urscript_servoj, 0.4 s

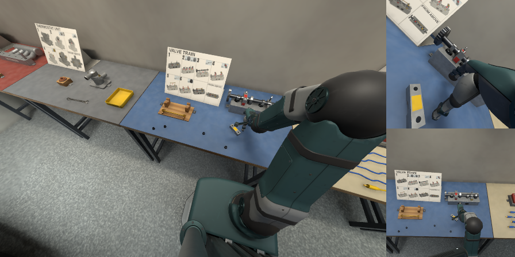R joints 0 17 138 -24 0, 534 13 52, 21 -1 -98, 98 0 21, 96, tips 15 -11 124, 21 104 125, 4 104 125. Torso joints 602. Base. Camera 7 191 680, 52 14 -84, 26 -97 0
servoj([0.0037, 0.3033, 2.4009, -0.4151, -0.0072])
rq_move(0)
set_thumb([0.015, -0.011, 0.124])
set_index([0.021, 0.104, 0.125])
set_middle([0.004, 0.104, 0.125])
set_torso([0.602])
set_base([0.000, 0.000, 0.0000])

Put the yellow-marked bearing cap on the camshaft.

servoj([0.0035, 0.3283, 2.3972, -0.4352, -0.0070])
set_index([0.022, 0.104, 0.125])
set_base([0.000, 0.000, -0.0001])
